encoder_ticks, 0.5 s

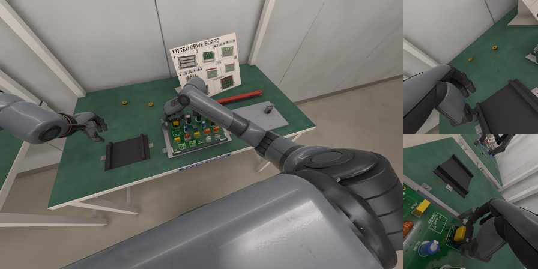R joints 29 29 -31 103 54 -71 -36, 582 -59 53, 20 -2 -98, 24 97 3, 22, tips 17 20 123, 26 72 125, 6 45 63, -14 43 57. L joints 67 91 -72 117 -113 51 -129, 527 229 149, 0 0 -100, -100 6 0, 35, tips 17 -21 124, 26 -72 125, 6 -72 125, -13 -40 66. Torso joints 649. Base. Head -21 56. Camera 116 -26 579, 52 -20 -83, -36 -93 0
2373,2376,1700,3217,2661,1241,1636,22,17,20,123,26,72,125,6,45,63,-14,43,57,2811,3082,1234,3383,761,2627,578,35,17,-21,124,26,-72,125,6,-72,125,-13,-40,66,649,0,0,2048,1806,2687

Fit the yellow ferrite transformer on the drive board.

2371,2374,1698,3214,2659,1246,1633,7,21,40,119,24,52,119,6,45,64,-13,42,56,2811,3082,1234,3384,761,2626,578,35,17,-22,124,26,-72,125,6,-71,125,-13,-40,66,649,0,0,2048,1807,2687
